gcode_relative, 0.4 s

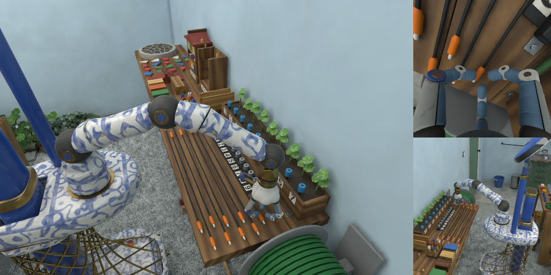R 603 -291 20, -3 -5 -100, 100 0 -3, 24, tips 0 -20 133, 17 10 132, -17 10 132. Base. Camera 278 -726 750, 24 76 -61, 95 -32 -3

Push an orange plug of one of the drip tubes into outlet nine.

G91 G1 X-0.8 Y1.1 Z-12.7 A0.0 B0.2 C-0.1 S23.9
